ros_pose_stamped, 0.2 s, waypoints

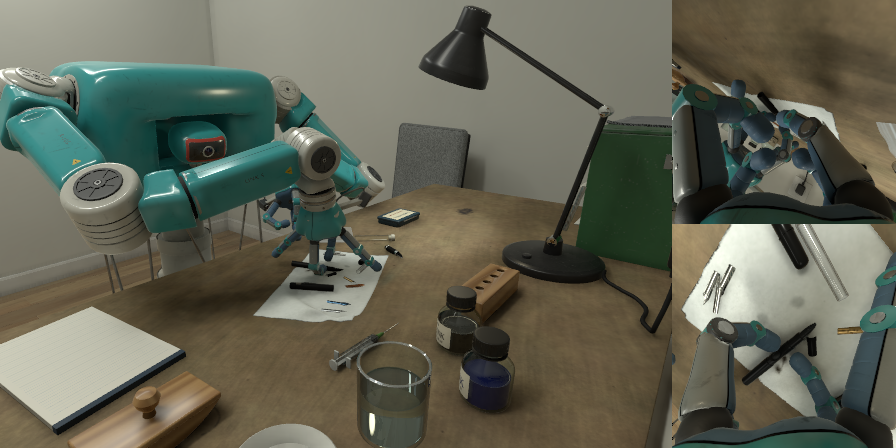R 451 21 10, -9 23 -97, 37 -90 -25, 16, tips 0 -13 111, 94 0 111, 0 17 113, -96 0 108. L 349 50 37, 54 -46 -70, -55 44 -71, 6, tips 0 0 123, 20 0 91, 0 -19 91, -19 0 91. Camera 930 -500 315, -63 72 -31, 75 66 -1
right_pose: {position: {x: 0.4505, y: 0.0207, z: 0.0100}, orientation: {x: -0.973, y: -0.194, z: 0.024, w: 0.121}}
right_gripper: {position: 0.0165}
right_thumb: {thumb_x: 0.0000, thumb_y: -0.0133, thumb_z: 0.1107}
right_index: {index_x: 0.0940, index_y: 0.0000, index_z: 0.1106}
right_middle: {middle_x: 0.0000, middle_y: 0.0166, middle_z: 0.1128}
right_ring: {ring_x: -0.0964, ring_y: 0.0000, ring_z: 0.1083}
left_pose: {position: {x: 0.3486, y: 0.0501, z: 0.0367}, orientation: {x: -0.395, y: 0.835, z: -0.349, w: 0.161}}
left_gripper: {position: 0.0058}
left_thumb: {thumb_x: 0.0000, thumb_y: -0.0001, thumb_z: 0.1232}
left_index: {index_x: 0.0195, index_y: 0.0000, index_z: 0.0908}
left_middle: {middle_x: 0.0000, middle_y: -0.0193, middle_z: 0.0910}
left_ring: {ring_x: -0.0195, ring_y: 0.0000, ring_z: 0.0909}

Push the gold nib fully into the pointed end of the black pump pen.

right_pose: {position: {x: 0.4398, y: 0.0219, z: 0.0154}, orientation: {x: -0.977, y: -0.199, z: 0.015, w: 0.075}}
right_gripper: {position: 0.0142}
right_index: {index_x: 0.0971, index_y: 0.0000, index_z: 0.1075}
right_middle: {middle_x: 0.0000, middle_y: 0.0136, middle_z: 0.1118}
right_ring: {ring_x: -0.0967, ring_y: 0.0000, ring_z: 0.1079}
left_pose: {position: {x: 0.3485, y: 0.0502, z: 0.0369}, orientation: {x: -0.395, y: 0.834, z: -0.349, w: 0.161}}
left_thumb: {thumb_x: 0.0000, thumb_y: 0.0007, thumb_z: 0.1236}
left_index: {index_x: 0.0199, index_y: 0.0000, index_z: 0.0908}
left_middle: {middle_x: 0.0000, middle_y: -0.0198, middle_z: 0.0914}
left_ring: {ring_x: -0.0199, ring_y: 0.0000, ring_z: 0.0908}
